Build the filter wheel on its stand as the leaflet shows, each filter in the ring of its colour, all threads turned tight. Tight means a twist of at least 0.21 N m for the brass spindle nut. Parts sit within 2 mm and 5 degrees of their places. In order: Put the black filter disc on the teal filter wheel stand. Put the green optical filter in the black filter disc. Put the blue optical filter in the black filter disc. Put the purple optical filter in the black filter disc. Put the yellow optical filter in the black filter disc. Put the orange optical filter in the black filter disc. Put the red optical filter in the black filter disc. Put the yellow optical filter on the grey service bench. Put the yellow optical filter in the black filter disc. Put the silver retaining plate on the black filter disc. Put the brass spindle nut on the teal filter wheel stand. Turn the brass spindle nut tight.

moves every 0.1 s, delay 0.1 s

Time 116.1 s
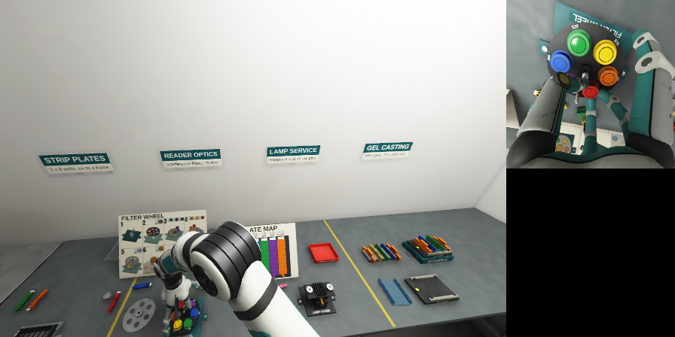C527 R430703345500600500413500549022t500482645i589471645m511516646r489516646l404469642e491571300 E494527

R501499499
hold
Rt500512494m492490494r507491494
Rt500504498m497497498r503497498
Rt500500499m500501500r500501500
Rt500500499
Rt500499500m500501500r500501500
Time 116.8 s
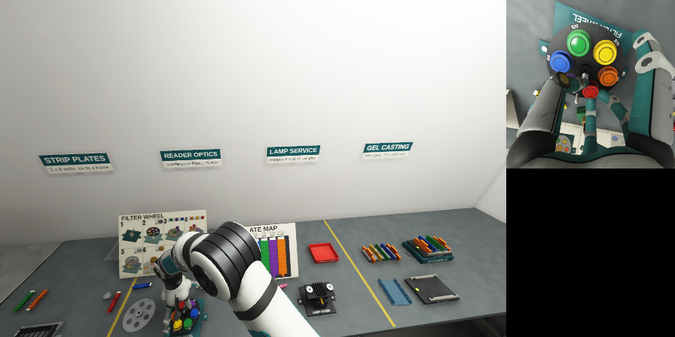C527 R430703345500600500413500549024t500481646i589471645m512517646r488517646l404469642e491571300 E494527

Rt500499500m500500499r500500499
Rt500498500i502499499m501501500r499501500l499500499
Rm501501500r499501500
hold
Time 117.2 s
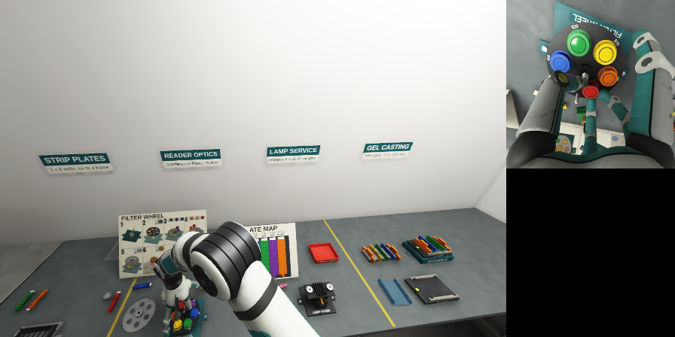C527 R430703345500600500413500549027t500479646i589471645m512518646r488518646l404469642e491571300 E494527

R501495499t500499500i510497495l493497495
R501491499t500498500i515495491l489496492
R501489499t500498501i515495490l488496491
R501490499i512496491r499500501l490497492
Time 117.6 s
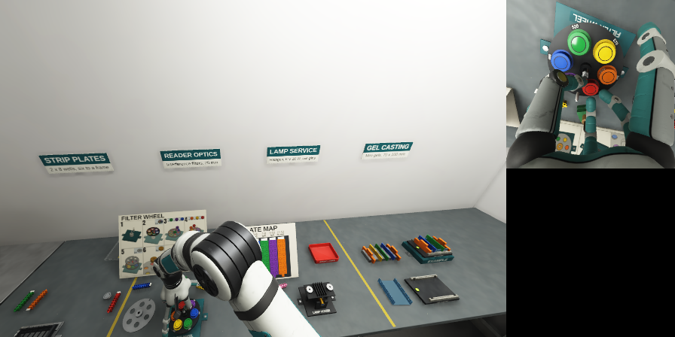C527 R430701345500600500413500549029t500478646i599468640m513518646r487519646l398467638e491570300 E494527

R501493500i508497493m501501501
Ri506498495l496499497
hold
hold
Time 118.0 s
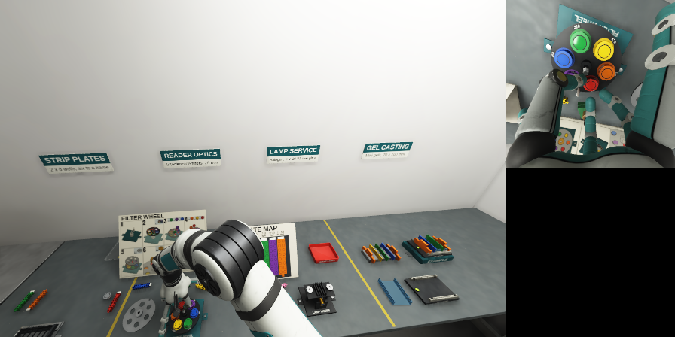C527 R430699345500600500413500549031t500476647i611464631m514519647r486519647l388464630e492569300 E494527

Rt500502500m499498500r501498500
Rt500505500m497495500r504495500
Rt500509500m495492500r505493500
Rt500506500m496495500r504495500
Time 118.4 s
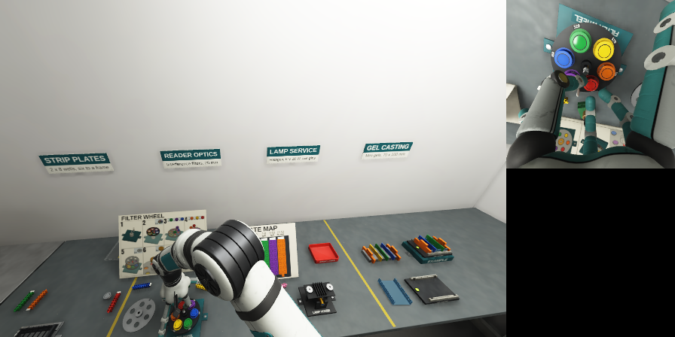C527 R430699345500600500413500549022t500481647i613463629m511516647r489515647l389464631e492569300 E494527

Rt500505499m496495499r504495499
Rt500503498m497497498r503497498
Rt500513493i497501503m492489493r508490493l501500500
Rt500502501i500500499m499498500r501498500l498499498
